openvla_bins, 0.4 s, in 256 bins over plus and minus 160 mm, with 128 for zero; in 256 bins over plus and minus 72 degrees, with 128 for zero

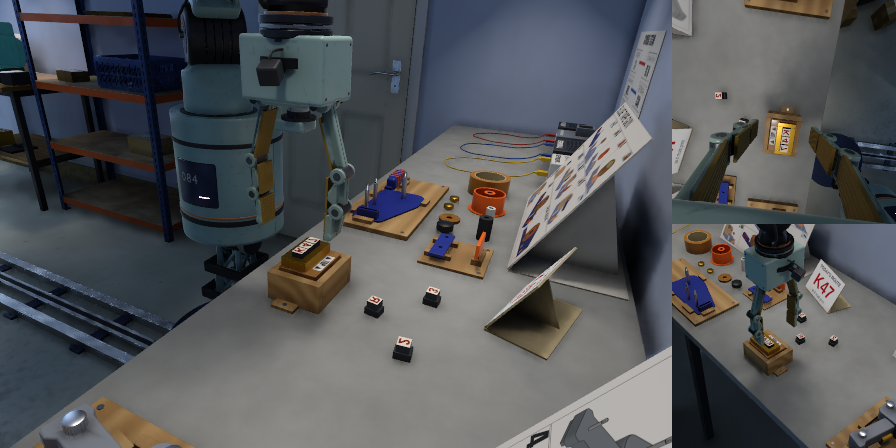R -55 -12 631, -3 91 41, -89 -21 41, 100. Camera 1217, 4 -91 -41

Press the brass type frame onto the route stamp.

119 124 93 128 128 128 145
